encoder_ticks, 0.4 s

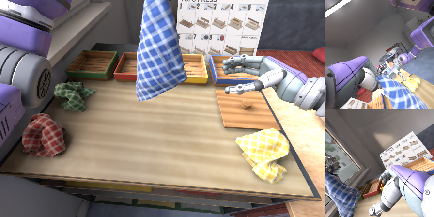R joints 30 56 10 134 76 -37 67, 480 -163 221, 20 93 -31, 98 -19 6, 80, tips 15 -1 124, 21 94 125, 4 94 125, -12 95 122. L joints 113 14 -26 72 107 -96 -38, 529 -8 371, -10 -48 -87, 16 86 -49, 0, tips 12 -42 124, 21 -47 125, 3 -50 126, -12 -47 121. Torso joints 296. Base. Head 0 50. Camera 197 0 433, 64 0 -77, 0 -100 0
2385,2683,2156,3568,2911,1624,2809,80,15,-1,124,21,94,125,4,94,125,-12,95,122,3331,2210,1753,2870,3264,955,1613,0,12,-42,124,21,-47,125,3,-50,126,-12,-47,121,296,0,0,2048,2049,2617

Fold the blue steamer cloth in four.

2385,2683,2156,3568,2911,1624,2808,80,15,-1,124,21,95,125,4,94,125,-12,95,122,3331,2142,1706,2783,3170,1044,1571,0,21,-84,99,18,-23,110,6,-34,117,-12,-47,121,296,0,0,2048,2048,2617
